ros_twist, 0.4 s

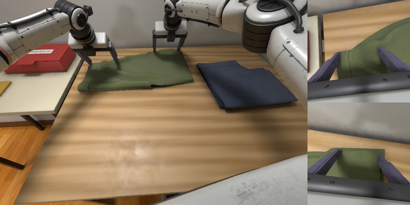R 766 -269 809, 49 -12 -87, -22 -98 1, 116. L 735 56 811, 48 -11 -87, -22 -98 0, 114. Base. Head -16 50. Camera 144 -21 1162, 62 -18 -77, -27 -96 0

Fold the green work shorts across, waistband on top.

right_twist: {linear: {x: -0.020, y: 0.003, z: 0.079}, angular: {x: -0.01, y: -0.02, z: 0.00}}
right_gripper: {position: 0.116}
left_twist: {linear: {x: -0.013, y: 0.005, z: 0.077}, angular: {x: -0.01, y: -0.04, z: 0.00}}
left_gripper: {position: 0.114}
cmd_vel: {linear: {x: 0.000, y: 0.000}, angular: {z: 0.000}}
head: {pan: 0.00, tilt: 0.00}
